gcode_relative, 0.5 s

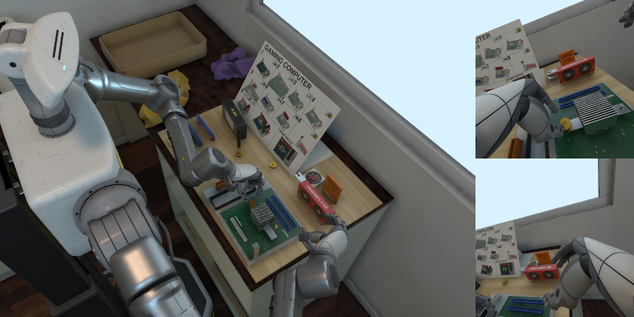R 529 -300 185, 13 75 -65, 98 -17 0, 63, tips 12 11 134, 25 90 135, 7 90 135, -11 43 71. L 474 -75 77, 2 -26 -96, -100 -9 0, 14, tips 15 -30 134, 17 -73 135, 7 -47 80, -11 -44 71. Base. Camera 81 -602 1133, 33 51 -79, 84 -54 0

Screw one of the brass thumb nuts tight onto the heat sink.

T1 G91 G1 X-0.3 Y-0.5 Z0.0 A0.0 B0.0 C0.0 S62.5
T2 G91 G1 X-8.9 Y-8.3 Z2.9 A0.1 B0.0 C6.5 S15.3
T2 M100 (thumb) -0.1 2.9 0.3
